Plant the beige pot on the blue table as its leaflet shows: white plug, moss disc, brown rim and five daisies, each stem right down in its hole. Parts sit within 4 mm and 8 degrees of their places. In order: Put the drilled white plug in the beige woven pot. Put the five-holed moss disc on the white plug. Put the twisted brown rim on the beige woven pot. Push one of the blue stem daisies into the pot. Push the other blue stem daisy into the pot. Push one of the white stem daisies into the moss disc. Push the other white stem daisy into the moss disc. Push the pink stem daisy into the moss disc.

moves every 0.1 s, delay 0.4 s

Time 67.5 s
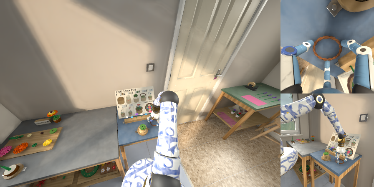C536 R537697401501600500452500588080t500451647i543525646m460523647e537577343

R462477473
R461482472
R464490473
R469499477
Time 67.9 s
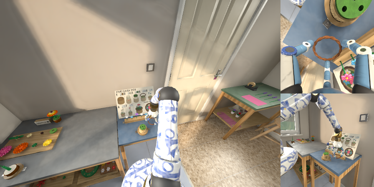C536 R528685394501600501452500588080t500451647i543525646m460523647e532565336

R480506485499500500500
R492510494
R498507499
hold
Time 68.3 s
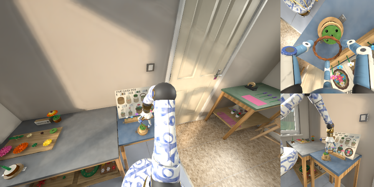C536 R513677383501600501452500588080t500451647i543525646m460523647e524556328

hold
R500500500
hold
hold
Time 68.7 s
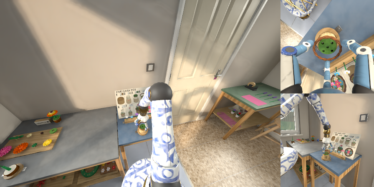C536 R507680379501600500452500588080t500451647i543525646m460523647e520556327

hold
R500501500
R500503500
R500503500
R500503500
R500504500
R500504500
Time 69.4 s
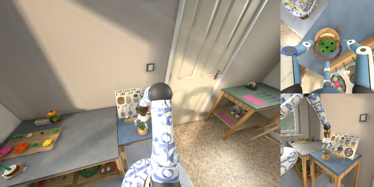C536 R507680379501600500452500588080t500451647i543525646m460523647e520556328

R501504500
R501505499
R500505500
R500505500
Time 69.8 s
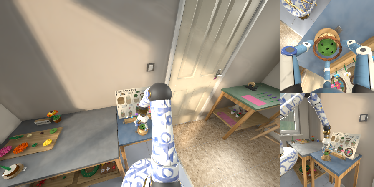C536 R507682379501600500452500588080t500451647i543525646m460523647e520557329

R500504500
R500504500
R500504500
R500505500
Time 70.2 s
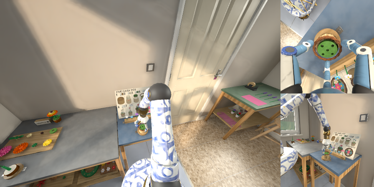C536 R507684379501600500452500588080t500451647i543525646m460523647e520558330

hold
R500500500
hold
hold
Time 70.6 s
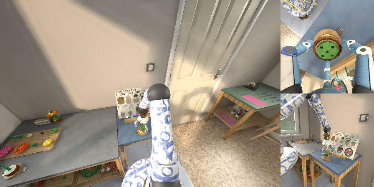C536 R507686379501600500452500588080t500451647i543525646m460523647e520559331

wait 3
Rt500507499i490496499m510494498
Rt500503500i496498500m504498500
Rt500499500i501500500m499500500
Rt500499500i501500500m499501500
Rt500498500i502501500m499501500
Rt500498500i502501500m498501500
Rt500496500i503502500m497502500
Rt500498500i502501500m496502500
hold
Rm498501500
hold
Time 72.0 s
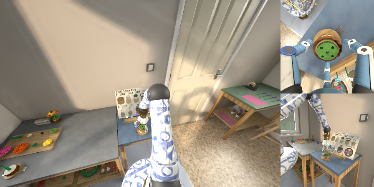C536 R507686379501600500452500588086t500448647i545526646m457524646e520560331

hold
R500491500
R498481502t500503500i497499500m503499500
R490474510500502500500t500508500i493496500m508496500
R480472521500505500500t500512500i489494500m511494500
R471475530500507500500t500512500i490494500m510494500
R466480535500507500500t500512500i490494500m510494500
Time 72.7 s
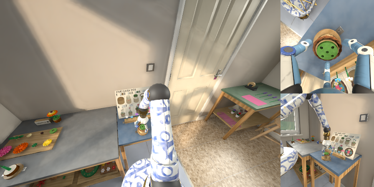C536 R507685379501600500452500588091t500447647i546527646m454526646e520559330

R464488537500507501500t500512500i490494500m510494500
R464495537500508501500t500512500i490494500m510494500
R468507532500507500500t500505500i491495500m509495500
R474517526501505500500t500505500i496498500m504497500
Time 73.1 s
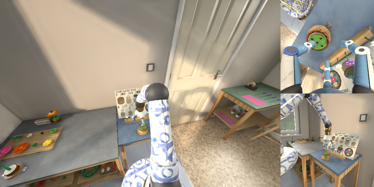C536 R499674387501600500458500591069t500458647i537522647m463521647e516558329

R485519516501503500500t500501500i499500500m501499500
R495516507t500506498i496497498m504497498
R499509501t500501500i498499500m501499500
Rt500502499i497498499m503498499
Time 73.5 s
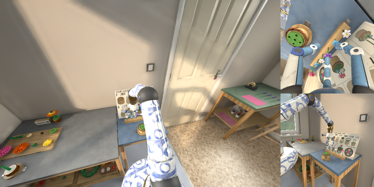C536 R485672402501600499468501595043t500471647i526515647m475515647e508568337

Rt500504499i494497498m506497498
Rt500499501i500500501m500501501
Rt500498501
hold
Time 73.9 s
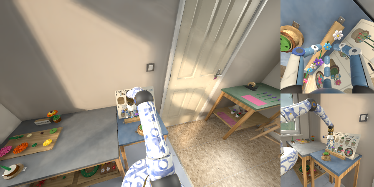C536 R480678407501600500471501596035t500475646i523513646m478512646e505575341

hold
R500506500m499500500
R500512500t500503500i497498500m503498500
R498514501t500505500i495497500m505497500
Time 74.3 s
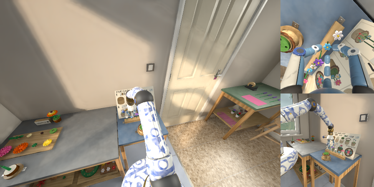C536 R480678407501600500471500596033t500475646i521512646m479512646e505575341

R497512501t500505500
R498507500t500505500i495497500m505497500
Rt500499500i497498500m501499500
Rt500504498i494497497m506496497
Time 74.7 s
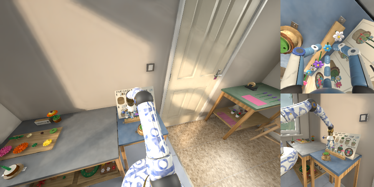C536 R480681407501600500471500596035t500474647i522513647m478513647e505576342

Rt500508496i489494494m511494494
Rt500512495i486492492m515492492
Rt500508497i491495495m510495495
Ri492495496
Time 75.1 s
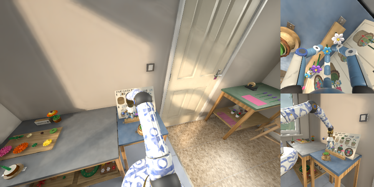C536 R479684407501600500471500596026t500478647i518510648m482511647e504578343

hold
Rm509495496
hold
hold
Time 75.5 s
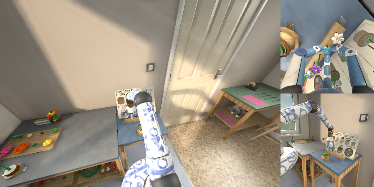C536 R480684407501600500471500596023t500479646i516509646m483509646e504578343

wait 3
R500496500
R501490500
R501484500
R500481500
R500479500
R500478500
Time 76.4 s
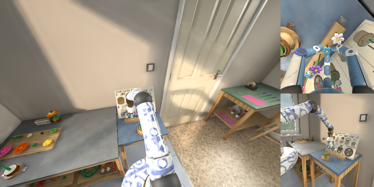C536 R480683407501600500471500596024t500479646i517510646m483510646e504578343

R500483500
R500489500500500500500
R500495500
hold
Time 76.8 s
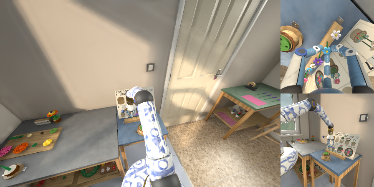C536 R480676407501600500471500596024t500479646i517510646m483510646e505574340

hold
hold
hold
R504494496
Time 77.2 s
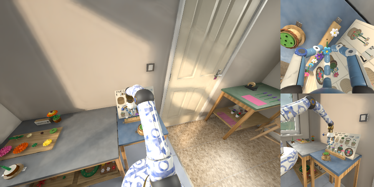C536 R480670407501600500471500596024t500479646i517510646m483510646e505571339

R509488492
R519485484500499500500
R529485476500498500500
R535486471500498500500t500508497i491494496m510495495
R537489470500498499500t500509497i490493495m511494495
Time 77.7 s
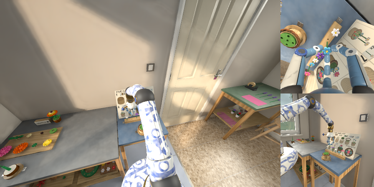C536 R480670406501600500471500596024t500479646i517510646m483510646e506570338

R537493470499498499500t500510496i488492494m513493494
R538495469499498499500t500511495m513493493
R535499472499498499500
R528503476499498499500
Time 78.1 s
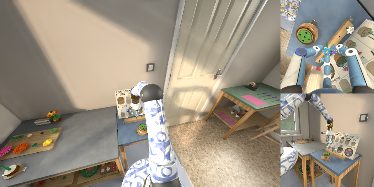C536 R493663395501600501468499595024t500479646i517510646m483510646e512559330

R517507486t500510496
R508509494
hold
R500502499
